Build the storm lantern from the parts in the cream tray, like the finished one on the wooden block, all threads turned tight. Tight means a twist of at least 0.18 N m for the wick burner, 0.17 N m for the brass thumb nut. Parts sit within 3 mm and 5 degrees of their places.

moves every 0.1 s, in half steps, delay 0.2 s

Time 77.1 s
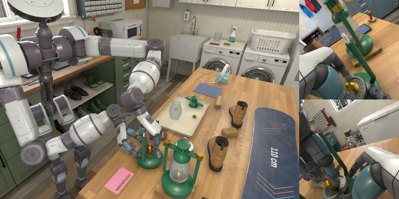C530 R497679432582548470466499406031t527522653i525595655m509554591e363693434 L508670430501600499412501547013t518465653i526418654m509445587e511590552

Lt496483498i504514497
Lt498483498i502514497
L505506498i500514497
Lt496498500i504502500e499494497
Lt496501500i505498500
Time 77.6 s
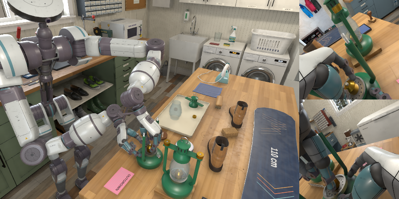C530 R497679432582548470466499406031t527522653i525595655m509554591e363693434 L508670430500600500412501547003t505458653i538424654m509445587e511590552

Lt497503500i503496500
Lt503506500i498493500
Lt511510500i489491500
Lt518510500i483491500
Lt517506500i484495500
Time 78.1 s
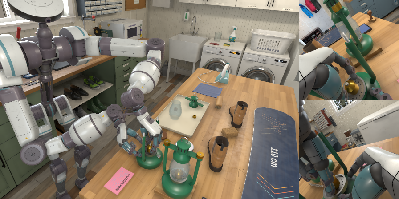C530 R497679432582548470466499406031t527522653i525595655m509554591e363693434 L508670430500600500412501547008t503461653i541420654m509445587e511589552

Lt511499499i491501499
Lt505491498i497509498
Lt502487498i500513498
Lt499488498i501512498
Lt498489498i502511498
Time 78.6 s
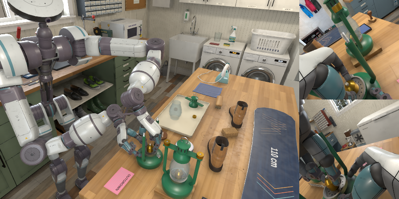C530 R497679432582548470466499406031t527522653i525595655m509554591e363693434 L508670430501600500412501547015t522466652i524417654m509445587e511589552

Lt497488497i504512497
Lt496487497i506512497
Lt495486498i507513497
Lt494485498i506514497
Lt495484498i505514497
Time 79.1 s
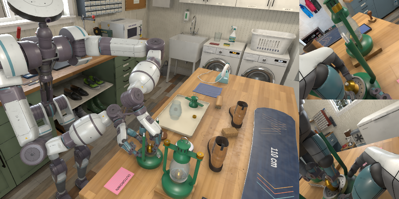C530 R497679432582548470466499406031t527522653i525595655m509554591e363693434 L508670430501600499412501547013t518465653i527418654m509445587e511589552

Lt497483498i503515497
Lt500484498i502514497
Lt496496500i504503500
Lt495499500i504499500
Lt496501500i504497500
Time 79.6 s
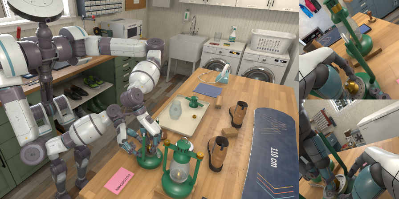C530 R497679432582548470466499406031t527522653i525595655m509554591e363693434 L508670430500600500412501547002t505458653i540426654m509445587e511589552

Lt500504500i500495500
Lt508509500i492491500
Lt516510500i485490500
Lt519509500i483492500
Lt513503499i488499499
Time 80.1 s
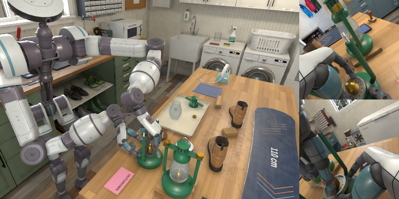C530 R497679432582548470466499406031t527522653i525595655m509554591e363693434 L508670430501600500412501547011t506463653i538418654m509445587e511589552

Lt507495499i494507499
Lt503488498i499512498
Lt502487498i501513498
Lt498488498i502512498
Lt497488498i503512498
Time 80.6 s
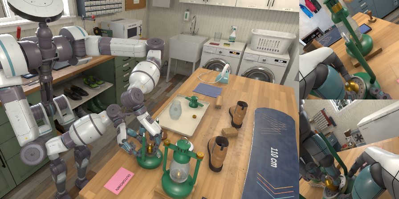C530 R497679432582548470466499406031t527522653i525595655m509554591e363693434 L508670430501600500412501547014t522466653i523417654m509445587e511589552

Lt495487497i505512497
Lt495486497i507513497
Lt494485497i507514496
L504506500t496484498i506514497
Lt497483498i504515497
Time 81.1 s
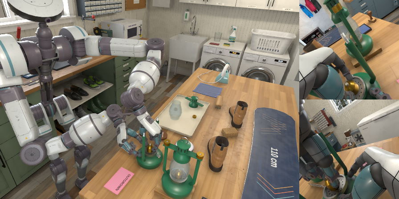C530 R497679432582548470466499406031t527522653i525595655m509554591e363693434 L508670430501600499412501547012t515464653i530419654m509445587e511589552

Lt499484498i502514497
Lt501485499i499514497
L505506498t496498500i504501500
Lt495501500i505498500
Lt498503500i503495500
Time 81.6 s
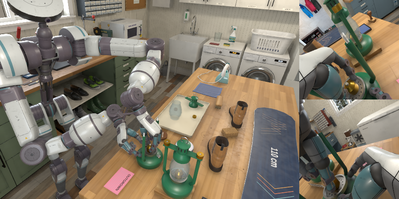C530 R497679432583548470466499406031t527522653i525595655m509554591e363693434 L508670430500600499412501547001t504457653i540426654m509445587e511589552

Lt505507500i496492500
Lt513510500i487490500
Lt518510500i482491500
Lt515506500i485496500
Lt509498499i492503499
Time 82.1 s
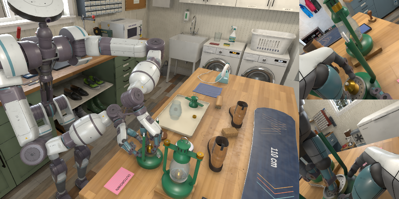C530 R497679432582548470466499406031t527522653i525595655m509554591e363693434 L508670430500600500412501547014t510465653i535416654m509445587e511589552

Lt504490498i498511498
Lt502486498i500514498
Lt499488498i502512498
Lt498489498
Lt497488497i505512497
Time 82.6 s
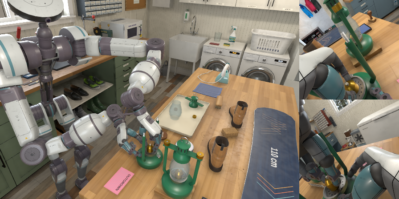C530 R497679432582548470466499406031t527522653i525595655m509554591e363693434 L508670430501600499412501547014t521465653i523417654m509445587e511589552

Lt496487497i506513497
Lt495486498i507513497
Lt495485498i506514497
Lt496484498i504515497
Lt498483498i503515497
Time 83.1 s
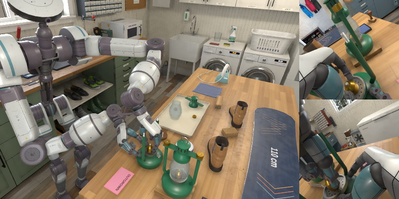C530 R497679432582548470466499406031t527522653i525595655m509554591e363693434 L508670430501600499412501547011t513463653i532419655m509445587e511589552

Lt500484498i500514496
Lt496497500i504502500
Lt495500500i504499500
Lt496502500i504497500
L505506498t502505500i499494500
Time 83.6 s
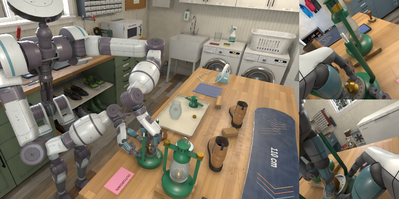C530 R497679432582548470466499406031t527522653i525595655m509554591e363693434 L508670430500600500412501547002t503458653i541425655m509445587e511589552

Lt510509500i491491500
Lt517510500i483490500
Lt517508500i483493500
Lt512501499i489500499
Lt506493498i496508498
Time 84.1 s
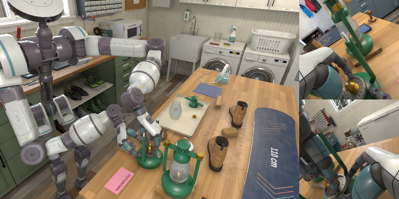C530 R497679432582548470466499406031t527522653i525595655m509554591e363693434 L508670430501600500412501547017t514467653i531414655m509445587e511589552

Lt503487498i500513498
Lt499488498i502513498
Lt498489498
Lt497488497i504512497
Lt496487497i505512497
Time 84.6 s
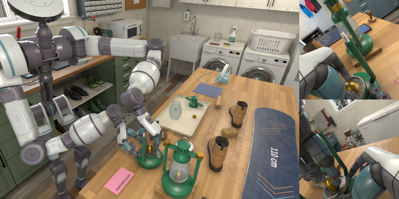C530 R497679432582548470466499406031t527522653i525595655m509554591e363693434 L508670430501600499412501547014t521465653i523417654m509445587e511589552

Lt495486498i506513497
Lt495485498i506514497
Lt495484498i505514497
Lt497483498i504515497
Li502515497
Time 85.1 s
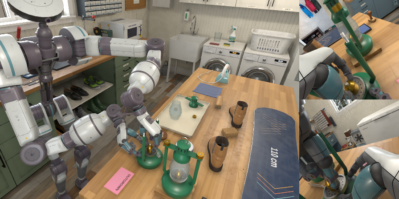C530 R497679432582548470466499406031t527522653i525595655m509554591e363693434 L508670430501600499412501547011t513463653i532419654m509445587e511589552

Lt496496500i504504500
Lt496499500i504500500
Lt495501500i504497500
Lt499503500i501495500
Lt506508500i494492500
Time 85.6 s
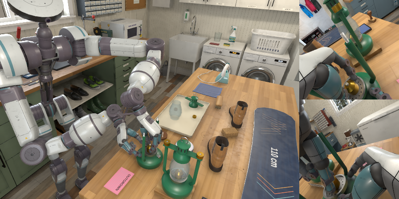C530 R497679432582548470466499406031t527522653i525595655m509554591e363693434 L508670430501600500412501547003t502458653i542425654m509445587e511589552

Lt515510500i486490500
Lt519509500i483492500
Lt515504499i487497499
Lt508496499i493505499
Lt503489498i498511498
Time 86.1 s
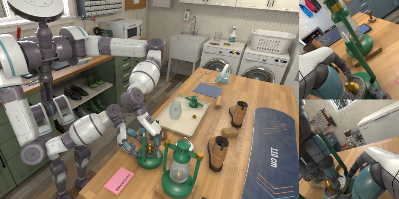C530 R497679432582548470466499406031t527522653i525595655m509554591e363693434 L508670430501600499412501547017t514467653i530414655m509445587e511589552

Lt501487498i500513498
Lt498488498i502512498
Lt497488498i503512498
Lt496488497i505512497
Lt495487497i506513497
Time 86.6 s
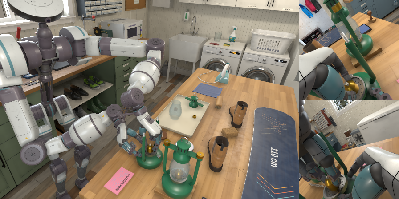C530 R497679432582548470466499406031t527522653i525595655m509554591e363693434 L508670430501600499412501547014t521465653i523417654m509445587e511589552

Lt495486498i507514497
Lt495484498i506514497
Lt496483498i504514497
Lt499483498i502514497
Lt501484498i500514497
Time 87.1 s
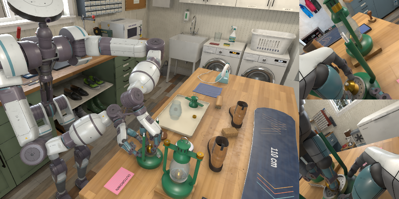C530 R497679432582548470466499406031t527522653i525595655m509554591e363693434 L508670430500600499412501547008t510462653i535421654m509445587e511589552

Lt496498500i504502500
Lt495501500i505498500
Lt497503500i503496500
Lt503506500i498493500
Lt512510500i489491500
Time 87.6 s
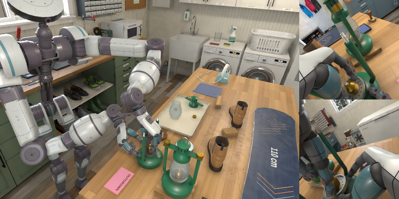C530 R497679432582548470466499406031t527522653i525595655m509554591e363693434 L508670430500600500412501547003t501458653i543425654m509445587e511589552

Lt518510500i483491500
Lt517506500i484495500
Lt510499499i490501499
Lt505491498i497509498
Lt502487498i500513498
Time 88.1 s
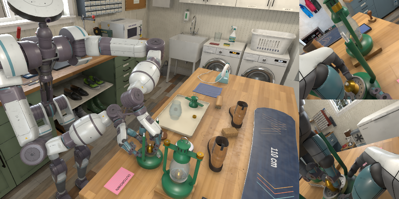C530 R497679432582548470466499406031t527522653i525595655m509554591e363693434 L508670430501600499412501547019t520469653i525414655m509445587e511589552

Lt499488498i502512498
Lt498489498
Lt497488497i504512497
Lt496487497i506512497
Lt495486498i507513497
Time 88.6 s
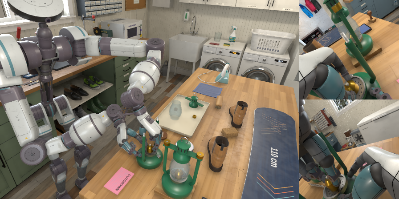C530 R497679432582548470466499406031t527522653i525595655m509554591e363693434 L508670430501600499412501547013t520465653i524417654m509445587e511589552

Lt494485498i506514497
Lt496484498i505515497
L505506498t497483498i503515497
Lt500484498i501514497
Lt496496500i503503500
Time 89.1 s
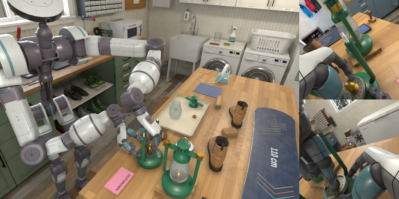C530 R497679432582548470466499406031t527522653i525595655m509554591e363693434 L508670430500600499412501547008t510462653i535421654m509445587e511589552

Lt496500500i505499500
Lt496501500i505497500
Lt500504500i500495500
Lt508508500i492491500
Lt516510500i484490500
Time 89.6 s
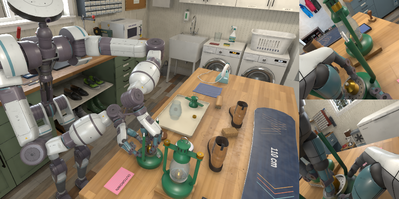C530 R497679432582548470466499406031t527522653i525595655m509554591e363693434 L508671430500600500412501547004t501459653i544424654m509445587e511589552

Lt519509500i483492500
Lt513503499i488499499
Lt507495499i495507499
Lt502488498i499513498
Lt502487498i501513498
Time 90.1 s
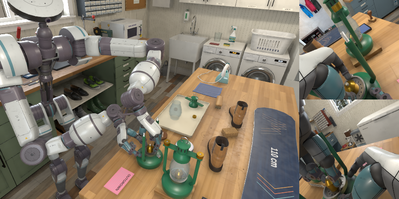C530 R497679432582548470466499406031t527522653i525595655m509554591e363693434 L508671430501600499412501547018t521468653i524414654m509445587e511589552

Lt499488498i502512498
Lt497488497i503512497
Lt496487497i505512497
Lt494486498i506513497
Lt495485498i507513497
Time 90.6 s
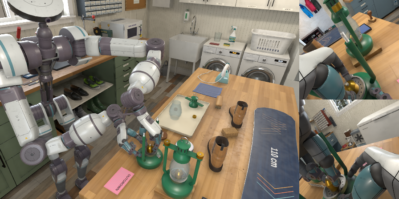C530 R497679432582548470466499406031t527522653i525595655m509554591e363693434 L508670430501600499412501547014t520465653i525418654m509445587e511589552

Lt496484498i506514497
Lt497483498i504515497
Lt499484498i502515497
Lt501485498
Lt496498500i504501500
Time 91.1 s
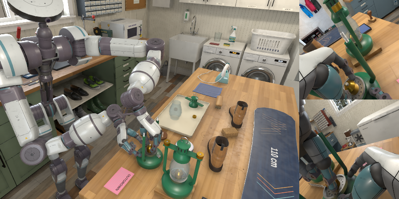C530 R497679432582548470466499406031t527522653i525595655m509554591e363693434 L508670430500600500412501547005t507460653i537423655m509445587e511589552

Lt495501500i505497500
Lt498503500i503495500
Lt505507500i496492500
Lt513510500i487490500
Lt518510500i482491500
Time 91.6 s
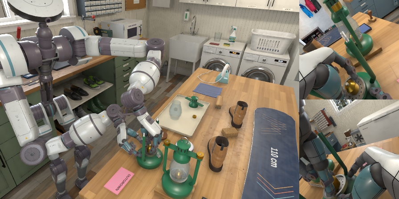C530 R497679432582548470466499406031t527522653i525595655m509554591e363693434 L508671430500600500412501547005t501459653i543423654m509445587e511589552

Lt515505499i485496499
Lt509498499i492504499
Lt504490498i498511498
Lt502487498i501513498
Lt499488498i502512498
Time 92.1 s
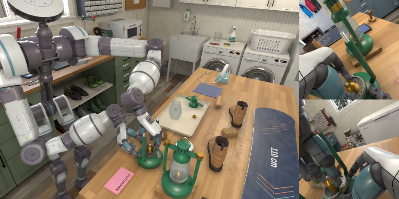C530 R497679432582548470466499406031t527522653i525595655m509554591e363693434 L508671430501600499412501547016t521467652i523416654m509445587e511589552

Lt498488498i503511498
Lt496488497i504512497
Lt495487498i505512497
Lt495486498i506513497
Lt495485498i506514497
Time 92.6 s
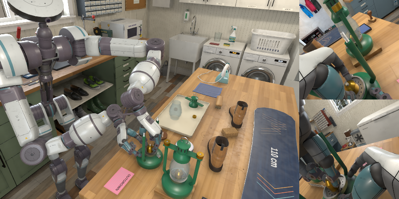C530 R497679432582548470466499406031t527522653i525595655m509554591e363693434 L508670430501600499412501547013t518465653i526418654m509445587e511589552

Lt496484498i505515497
Lt498483498i503515497
Li501514497
Lt497497500i504502500
Lt496500500i505498500
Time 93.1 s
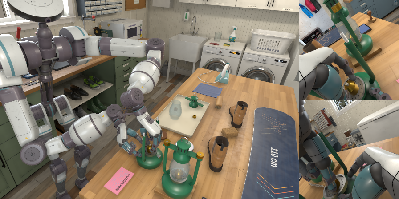C530 R497679432582548470466499406031t527522653i525595655m509554591e363693434 L508670430500600500412501547005t506460653i538424654m509445587e511589552

Lt496502500i504497500
Lt501505500i499494500
Lt509509500i490491500
L503504499t517510500i483490500
Lt518508500i483493500
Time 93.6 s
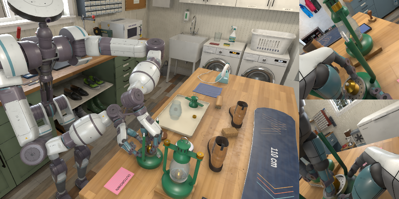C530 R497679432582548470466499406031t527522653i525595655m509554591e363693434 L508671430500600500412501547007t502461653i542421654m509445587e511589552

Lt512501499i489500499
L503504497t506493499i496508499
Lt502487498i500513498
Lt499488498i502513498
hold
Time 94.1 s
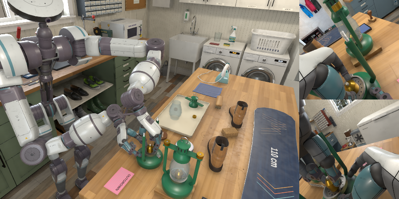C530 R497679432582548470466499406031t527522653i525595655m509554591e363693434 L508671430501600499412501547015t522466653i523416654m509445587e511589552

Lt497488497i503512497
Lt496487498i505512497
Lt495486498i507513497
Lt495485498i507514497
Lt496484498i506515497
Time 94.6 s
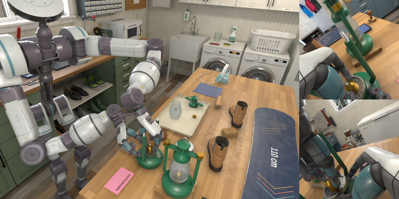C530 R497679432582548470466499406031t527522653i525595655m509554591e363693434 L508671430501600499412501547013t517465653i527418654m509445587e511589552

Lt497484498i503515497
Lt499484498i501515496
Lt496496500i503503500
Lt496499500i504500500
Lt496502500i505498500
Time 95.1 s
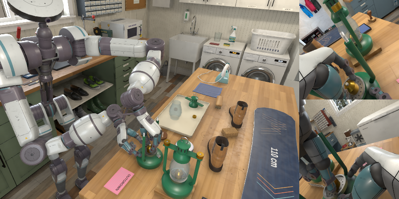C530 R497679432583548470466499406031t527522653i525595655m509554591e363693434 L508670430500600500412501547002t504457653i539425654m509445587e511589552

L505506498t499504500i501496500
Lt506508500i494492500
Lt515510500i486490500
Lt519509500i483492500
Lt515504499i487497499
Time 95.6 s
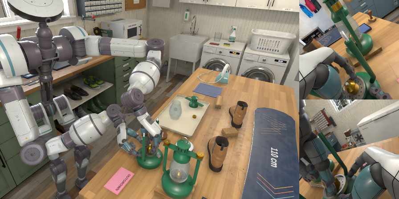C530 R497679432582548470466499406031t527522653i525595655m509554591e363693434 L508671430500600500412501547008t502461653i541421655m509445587e511589552

Lt508496499i493505499
Lt503489498i498511498
Lt501487498i500513498
Lt499488498i502512498
Lt497488498i503512498
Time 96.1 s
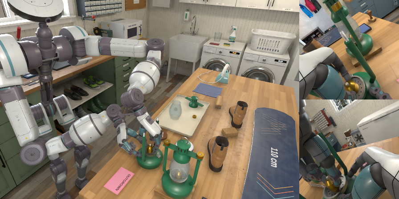C530 R497679432582548470466499406031t527522653i525595655m509554591e363693434 L508671430501600499412501547014t522466653i523417654m509445587e511589552

Lt496488497i505512497
Lt495487497i506513497
Lt495486498i507513497
Lt495484498i506514497
Lt496483498i504515497
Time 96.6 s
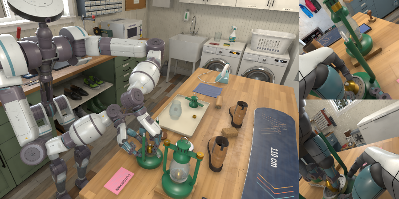C530 R497679432582548470466499406031t527522653i525595655m509554591e363693434 L508671430501600499412501547012t516464653i529419654m509445587e511589552

Lt498483498i502515497
hold
Lt496498500i504501500
Lt495501500i505498500
Lt497502500i504497500
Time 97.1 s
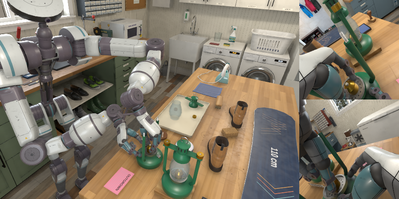C530 R497679432583548470466499406031t527522653i525594655m509554591e363693434 L508671430500600500412501547002t504457653i539426655m509445587e511589552

Lt503506500i498493500
Lt512509500i489490500
Lt518510500i483491500
Lt517506499i484495499
Lt510500499i490502499
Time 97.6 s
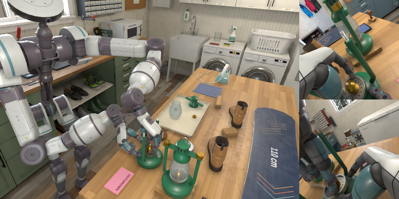C530 R497679432582548470466499406031t527522653i525595655m509554591e363693434 L508671430500600500412501547010t505463653i539419655m509445587e511589552

Lt505492498i497509498
Lt502487498i500513498
Lt499488498i502512498
Lt498489498
Lt497488498i504512498
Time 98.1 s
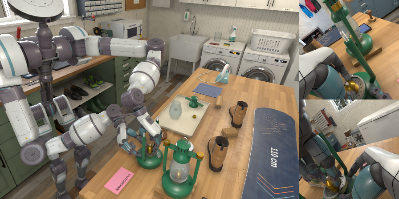C530 R497679432582548470466499406031t527522653i525595655m509554591e363693434 L508671430501600499412501547014t522465652i523417654m509445587e511589552

Lt495487498i505512497
Lt495486498i507513497
Lt495485498i507514497
Lt496484498i505515497
Lt498484498i503515497
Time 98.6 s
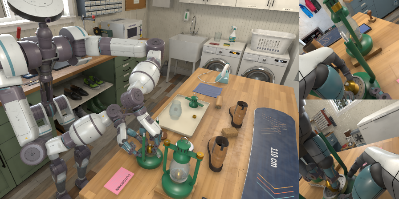C530 R497679432582548470466499406031t527522653i525595655m509554591e363693434 L508671430500600499412501547012t515464653i529419654m509445587e511589552

Lt500484498i501514496
Lt496496500i503503500
Lt495500500i504499500
Lt496502500i504497500
Lt500505500i500495500
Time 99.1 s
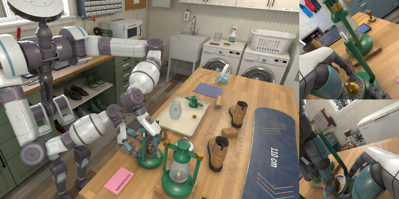C530 R497679432583548470466499406031t527522653i525595655m509554591e363693434 L508671430500600500412501547001t504457653i540426654m509445587e511589552

Lt508509500i492491500
Lt516510500i485490500
Lt519508500i483493500
Lt513502499i488499499
Lt507495499i494506499
